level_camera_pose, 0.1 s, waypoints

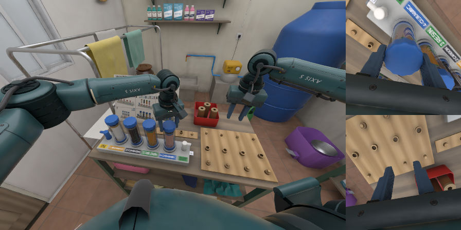R 252 316 344, -1 100 -1, -96 -1 28, 34. L -17 371 338, 0 100 0, -94 0 -35, 57. Base. Head -13 42. Camera 561, 0 67 74, 100 0 0
R563579336499600499404499528034 L496593335500600500406500465057 B500500500 E500500

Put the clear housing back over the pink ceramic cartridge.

R563579336499600500404499528034 L496593335500600500414500551047 B500499500 E499500
